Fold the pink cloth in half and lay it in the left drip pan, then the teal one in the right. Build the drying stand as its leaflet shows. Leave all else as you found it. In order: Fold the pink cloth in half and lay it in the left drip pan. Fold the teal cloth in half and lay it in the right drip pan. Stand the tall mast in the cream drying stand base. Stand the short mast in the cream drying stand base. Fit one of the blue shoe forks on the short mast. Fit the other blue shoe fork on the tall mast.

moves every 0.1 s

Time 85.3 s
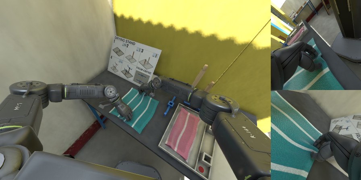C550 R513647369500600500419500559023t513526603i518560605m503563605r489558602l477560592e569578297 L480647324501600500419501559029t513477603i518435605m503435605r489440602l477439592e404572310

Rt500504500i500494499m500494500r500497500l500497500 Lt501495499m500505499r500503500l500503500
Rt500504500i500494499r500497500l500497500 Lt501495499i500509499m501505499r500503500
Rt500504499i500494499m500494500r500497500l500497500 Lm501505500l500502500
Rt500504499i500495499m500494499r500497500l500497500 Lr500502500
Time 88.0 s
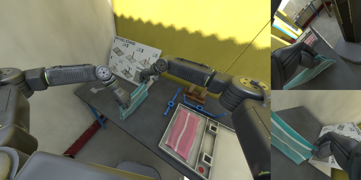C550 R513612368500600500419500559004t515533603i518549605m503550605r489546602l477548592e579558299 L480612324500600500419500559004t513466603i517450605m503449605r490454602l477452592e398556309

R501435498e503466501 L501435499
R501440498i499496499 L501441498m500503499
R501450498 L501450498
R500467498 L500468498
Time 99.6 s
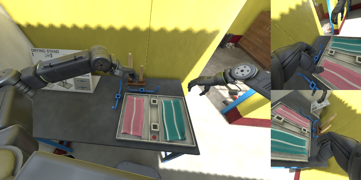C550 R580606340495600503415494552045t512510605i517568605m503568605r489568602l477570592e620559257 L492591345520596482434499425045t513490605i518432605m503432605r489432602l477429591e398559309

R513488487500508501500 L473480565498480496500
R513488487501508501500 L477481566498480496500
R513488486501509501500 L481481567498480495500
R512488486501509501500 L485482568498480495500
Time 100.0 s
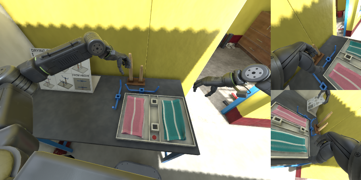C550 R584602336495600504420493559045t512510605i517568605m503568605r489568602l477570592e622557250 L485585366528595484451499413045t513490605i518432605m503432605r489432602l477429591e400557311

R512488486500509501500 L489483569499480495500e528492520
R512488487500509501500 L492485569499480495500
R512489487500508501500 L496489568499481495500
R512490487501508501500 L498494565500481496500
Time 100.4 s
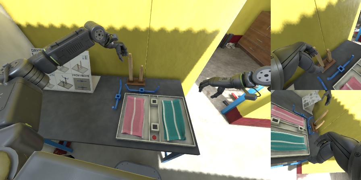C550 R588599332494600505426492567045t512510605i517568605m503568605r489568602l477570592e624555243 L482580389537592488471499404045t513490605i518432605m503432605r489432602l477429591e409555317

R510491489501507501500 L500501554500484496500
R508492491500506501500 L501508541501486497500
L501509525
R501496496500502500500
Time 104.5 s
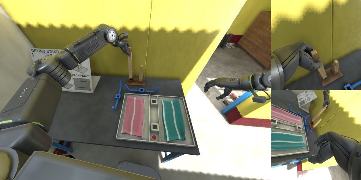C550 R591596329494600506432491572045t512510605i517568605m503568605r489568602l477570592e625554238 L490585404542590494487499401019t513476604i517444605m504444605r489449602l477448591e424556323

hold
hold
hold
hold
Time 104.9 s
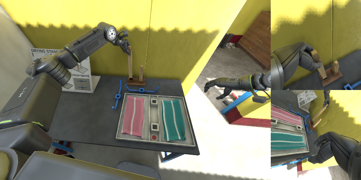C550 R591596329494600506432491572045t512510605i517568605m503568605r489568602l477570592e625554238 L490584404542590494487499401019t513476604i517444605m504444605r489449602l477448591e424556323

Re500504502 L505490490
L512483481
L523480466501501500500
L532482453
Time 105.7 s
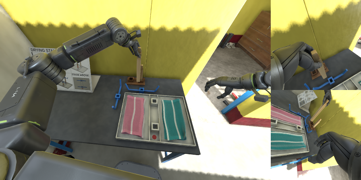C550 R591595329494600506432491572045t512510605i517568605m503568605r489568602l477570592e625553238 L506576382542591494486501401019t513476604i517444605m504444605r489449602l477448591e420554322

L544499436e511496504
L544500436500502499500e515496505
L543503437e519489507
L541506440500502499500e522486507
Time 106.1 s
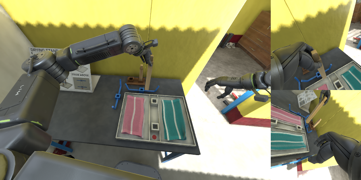C550 R591595329494600506432491572045t512510605i517568605m503568605r489568602l477570592e625553238 L520576362542590494484501401019t513476604i517444605m504444605r489449602l477448591e424552323

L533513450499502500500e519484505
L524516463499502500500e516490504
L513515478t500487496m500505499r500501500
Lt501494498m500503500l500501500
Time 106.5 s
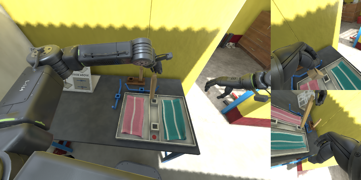C550 R591595329494600506432491572045t512510605i517568605m503568605r489568602l477570592e625553238 L528580349542590493483501402000t513462600i517453603m504451603r489450602l477448591e430548325

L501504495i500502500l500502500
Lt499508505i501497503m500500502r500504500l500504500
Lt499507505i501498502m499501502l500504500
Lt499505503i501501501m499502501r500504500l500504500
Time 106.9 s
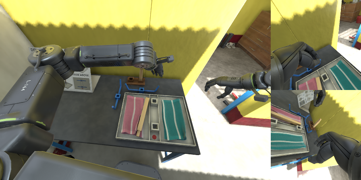C550 R591595329494600506432491572045t512510605i517568605m503568605r489568602l477570592e625553238 L529581348542590493482500402003t513467604i518450605m504451605r489453602l477452592e430548325

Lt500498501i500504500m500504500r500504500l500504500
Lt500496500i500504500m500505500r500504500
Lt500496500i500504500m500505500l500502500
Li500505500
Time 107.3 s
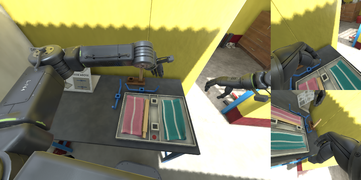C550 R591595329494600506432491572045t512510605i517568605m503568605r489568602l477570592e625553238 L529581348542590493482500402000t513464604i518454605m503457605r489458602l477456592e430548325

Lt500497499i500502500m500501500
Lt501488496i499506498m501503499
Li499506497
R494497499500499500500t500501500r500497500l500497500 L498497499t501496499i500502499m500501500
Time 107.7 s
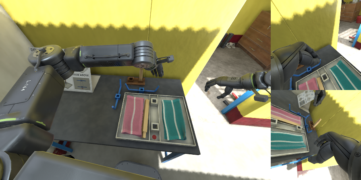C550 R591595329494600506432491572045t512510605i517568605m503568605r489568602l477570592e625553238 L529581348542590493482500402000t512462604i518455606m504458605r489458602l477456592e430548325

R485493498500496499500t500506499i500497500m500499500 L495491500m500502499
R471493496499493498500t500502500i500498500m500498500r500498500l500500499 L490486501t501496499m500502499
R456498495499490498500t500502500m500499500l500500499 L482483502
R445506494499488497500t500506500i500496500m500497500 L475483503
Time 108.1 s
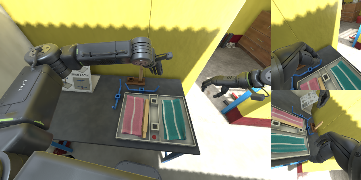C550 R584593329495600505427492568041t513513605i517566605m503567605r489566602l477568591e624553241 L527578349542590493482500402000t513463604i518455606m504458605r489458602l477456592e428547324

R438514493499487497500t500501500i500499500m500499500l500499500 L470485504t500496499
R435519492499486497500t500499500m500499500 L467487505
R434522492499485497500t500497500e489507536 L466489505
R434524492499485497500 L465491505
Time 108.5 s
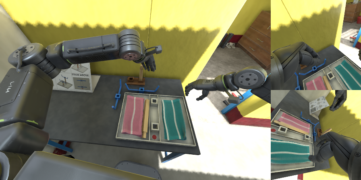C550 R565599327498600503418496557038t512514605i517565605m503565605r489566602l477567591e622555249 L518574350542590493482500402000t513463605i518455606m504458605r489458602l477456592e420546322

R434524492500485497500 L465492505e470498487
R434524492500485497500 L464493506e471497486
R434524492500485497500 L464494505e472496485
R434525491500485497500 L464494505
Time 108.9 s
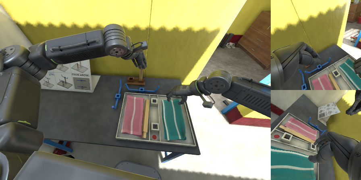C550 R544607325501600502409500542039t512514605i517565605m503565605r489566602l477567591e617559263 L507572353542590493482501402000t513463605i518455606m504458605r489458602l477456592e410545317

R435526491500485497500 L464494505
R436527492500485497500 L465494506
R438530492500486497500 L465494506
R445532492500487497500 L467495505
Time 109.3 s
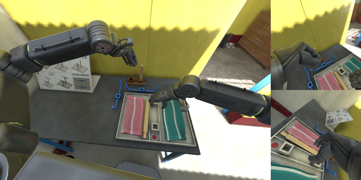C550 R524616323504600502404503527039t512514605i517565605m503565605r489566602l477567591e607564277 L496570355542590493482500402000t513463605i518455606m504458605r489458602l477456592e401545312

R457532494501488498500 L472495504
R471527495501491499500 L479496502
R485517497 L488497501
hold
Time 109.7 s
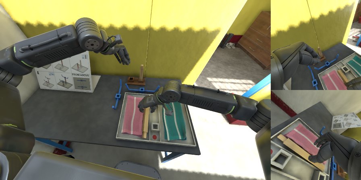C550 R513625322506600503402505517039t512514605i517565605m503565605r489566602l477567591e599570284 L488569356542590493482500402000t513463605i518455606m504458605r489458602l477456592e397546308

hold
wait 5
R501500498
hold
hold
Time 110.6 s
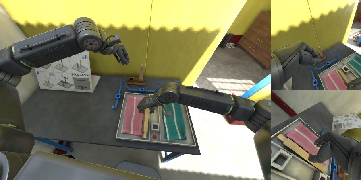C550 R513626322506600503401505516039t512514605i517565605m503565605r489566602l477567591e598570284 L488569356542590493482500402000t513463605i518455606m504458605r489458602l477456592e396546308

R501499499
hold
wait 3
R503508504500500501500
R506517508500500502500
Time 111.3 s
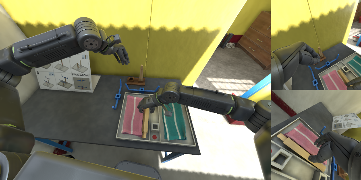C550 R513627323505600503401505516039t512514605i517565605m503565605r489566602l477567591e598570284 L488569356542590493482500402000t513463605i518455606m504458605r489458602l477456592e396546308

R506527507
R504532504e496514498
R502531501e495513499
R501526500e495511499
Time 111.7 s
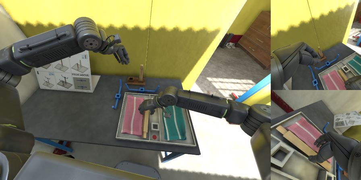C550 R514636324504600503401503516039t512514605i517565605m503565605r489566602l477567591e597574283 L488569356542590493482500402000t513463605i518455606m504458605r489458602l477456592e396546308

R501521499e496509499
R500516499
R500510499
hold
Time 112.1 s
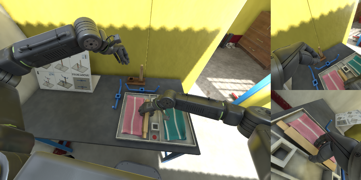C550 R514641324504600503401503516039t512514605i517565605m503565605r489566602l477567591e596577283 L488569356542590493482500402000t513463605i518455606m504458605r489458602l477456592e396546308

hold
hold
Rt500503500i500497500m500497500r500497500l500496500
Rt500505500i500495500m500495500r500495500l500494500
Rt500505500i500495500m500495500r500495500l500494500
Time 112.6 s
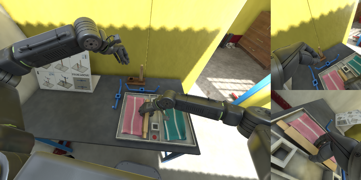C550 R514641324504600503401503516034t513516605i517563605m503562605r489563602l477563591e596577283 L488569356542590493482500402000t513463605i518455606m504458605r489458602l477456592e396546308

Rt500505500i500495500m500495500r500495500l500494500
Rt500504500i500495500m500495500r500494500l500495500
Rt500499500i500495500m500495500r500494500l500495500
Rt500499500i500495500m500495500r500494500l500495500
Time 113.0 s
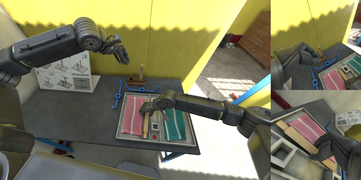C550 R514641324504600503401503516025t513519605i517557605m503557605r489556602l477556591e596577283 L488569356542590493482500402000t513463605i518455606m504458605r489458602l477456592e396546308

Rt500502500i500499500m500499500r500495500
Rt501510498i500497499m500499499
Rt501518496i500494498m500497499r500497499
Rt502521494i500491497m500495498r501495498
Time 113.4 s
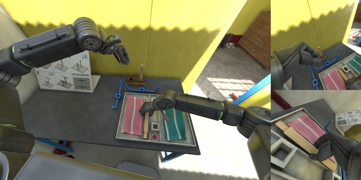C550 R514641324504600503401503516022t512520604i517555605m503555605r489554603l477553591e596577283 L488569356542590493482500402000t513463605i518455606m504458605r489458602l477456592e396546308

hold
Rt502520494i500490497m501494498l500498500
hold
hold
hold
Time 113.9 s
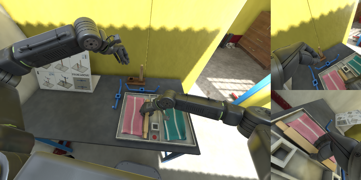C550 R514641324504600503401503516020t513522604i518553605m504554605r490553602l476551591e596577283 L488569356542590493482500402000t513463605i518455606m504458605r489458602l477456592e396546308

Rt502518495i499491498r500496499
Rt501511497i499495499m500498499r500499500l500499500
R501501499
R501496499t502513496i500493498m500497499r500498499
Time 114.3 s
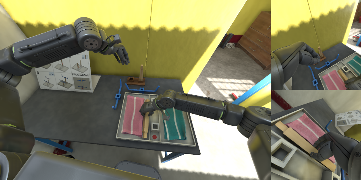C550 R514641325504600503401504516015t512525604i517552605m504553604r490552602l476550591e596577283 L488569356542590493482500402000t513463605i518455606m504458605r489458602l477456592e396546308

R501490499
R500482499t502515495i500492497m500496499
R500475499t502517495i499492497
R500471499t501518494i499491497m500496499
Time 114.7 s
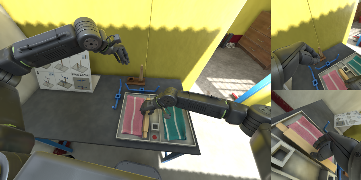C550 R514635324504600503401503516014t513525604i517552605m504552605r490551602l476550591e597575283 L488569356542590493482500402000t513463605i518455606m504458605r489458602l477456592e396546308

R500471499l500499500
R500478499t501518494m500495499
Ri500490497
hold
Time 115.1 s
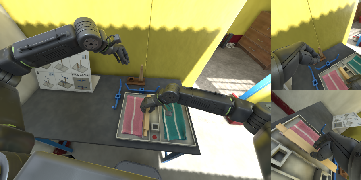C550 R514629324504600503401503516014t512525604i518551605m504552605r490551602l476549591e598572283 L488569356542590493482500402000t513463605i518455606m504458605r489458602l477456592e396546308

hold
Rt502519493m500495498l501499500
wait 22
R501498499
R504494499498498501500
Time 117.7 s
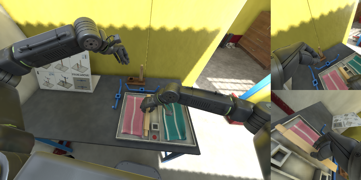C550 R514629324504600503401503516013t512525604i518551605m504552605r490551602l477548591e598572283 L488569356542590493482500402000t513463605i518455606m504458605r489458602l477456592e396546308

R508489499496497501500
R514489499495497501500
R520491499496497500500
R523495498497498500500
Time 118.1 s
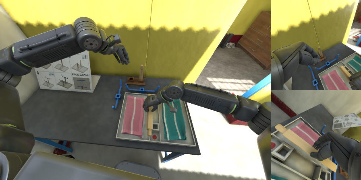C550 R519626324503600499401503513013t512525604i518551605m504552605r490551602l477548591e600570282 L488569356542590493482500402000t513463605i518455606m504458605r489458602l477456592e396546308

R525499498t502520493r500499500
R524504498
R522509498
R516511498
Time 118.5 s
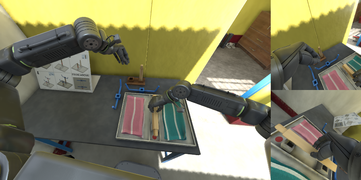C550 R526627324503600498401503512013t512526604i518551605m504552605r490552602l477548591e604570278 L488569356542590493482500402000t513463605i518455606m504458605r489458602l477456592e396546308

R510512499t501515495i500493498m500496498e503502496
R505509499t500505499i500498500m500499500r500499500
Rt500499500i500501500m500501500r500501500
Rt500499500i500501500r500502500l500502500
